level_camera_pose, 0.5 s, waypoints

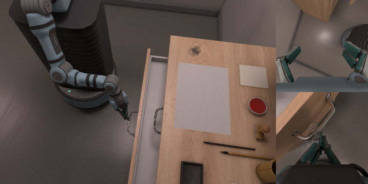R -51 1105 381, 24 90 -37, -83 -1 -55, 0. L 169 913 1044, 13 97 -21, -95 6 -30, 120. Camera 1108, 1 90 43, 100 -1 0
R487776345524590463417499445000 L542728511513597479405506470120

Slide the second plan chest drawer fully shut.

R513775342533591473436500423000 L543729511512597478405505470120
